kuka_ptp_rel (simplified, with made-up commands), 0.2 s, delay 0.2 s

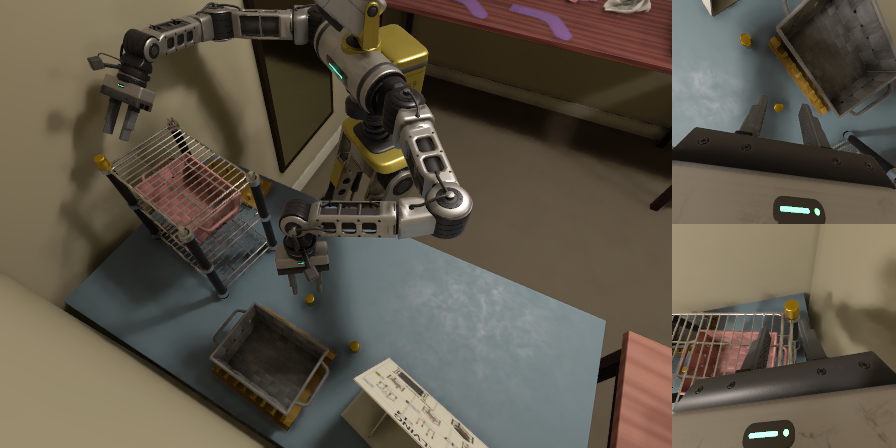R joints 95 25 -76 69 78 -57 9, 671 -63 384, 64 43 -63, 59 -81 5, 40. L joints 93 77 -97 109 74 -89 101, 412 424 185, 9 24 -97, 93 -36 0, 44. Torso joints 452. Base. Camera 505 795 986, -24 -51 -82, -89 45 -2

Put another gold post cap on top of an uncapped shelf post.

R: PTP_REL {A1 3.16, A2 -1.42, A3 -1.05, A4 7.65, A5 -1.02, A6 -9.30, A7 9.15}
L: PTP_REL {A1 0.00, A2 0.04, A3 0.00, A4 0.08, A5 -0.03, A6 0.01, A7 0.04}
